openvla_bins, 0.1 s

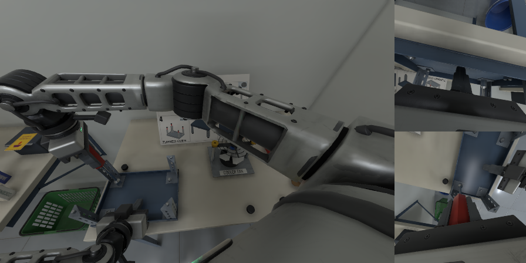R -294 78 376, 0 69 72, 53 61 -59, 29. L -194 240 439, -5 -3 100, -100 5 -5, 0. Base. Head -26 46. Camera 501, 0 -70 -72

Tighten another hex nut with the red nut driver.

128 128 128 128 130 130 0 128 128 128 128 128 128 0 128 128 128 128 128
